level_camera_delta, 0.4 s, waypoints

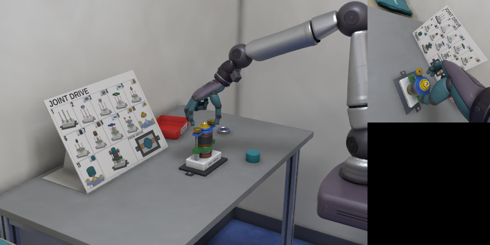R 66 593 1611, 1 100 0, -100 1 -4, 62, tips 15 8 124, 24 85 125, 6 85 125, -10 40 66, -21 40 59. Base. Camera 749, 0 35 94, 100 0 0

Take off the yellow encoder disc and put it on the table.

R500501501500500501495t500506500i500494500m500494500r500500500l500500500 B500500500
